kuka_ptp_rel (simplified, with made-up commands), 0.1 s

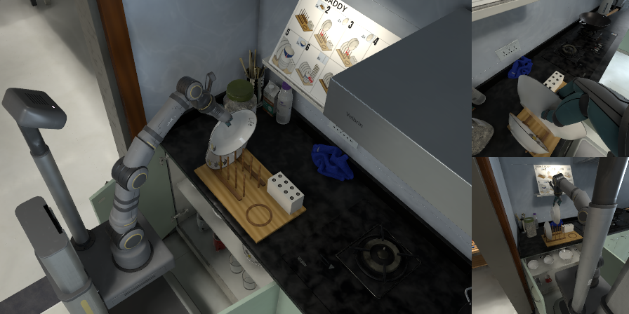R joints -2 8 9 56 -18 87 99, 513 45 1168, 45 43 -78, 24 -90 -36, 0, tips 11 36 104, 15 47 104, 1 45 104. Torso joints 409. Base. Camera -147 -886 2323, 39 51 -77, 80 -60 0

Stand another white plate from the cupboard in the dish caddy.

PTP_REL {A1 -0.62, A2 0.50, A3 0.19, A4 0.29, A5 -0.68, A6 -0.87, A7 1.42}
